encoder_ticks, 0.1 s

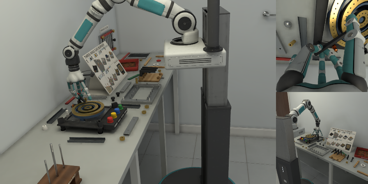R joints -2 56 84 6 43 -37, 654 35 107, -5 7 -100, 83 55 0, 4, tips 0 -10 147, 93 -31 144, 6 8 147, -6 9 146, -89 -29 145. Torso joints 869. Base. Camera 147 1563 735, 11 -92 -37, -99 -8 -8
2031,2682,3004,2118,2537,1632,4,0,-10,147,93,-31,144,6,8,147,-6,9,146,-89,-29,145,869,0,0,2048

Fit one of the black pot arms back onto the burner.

2031,2684,3004,2119,2535,1631,0,0,-10,147,93,-31,144,5,8,147,-6,9,146,-90,-29,144,869,0,0,2048
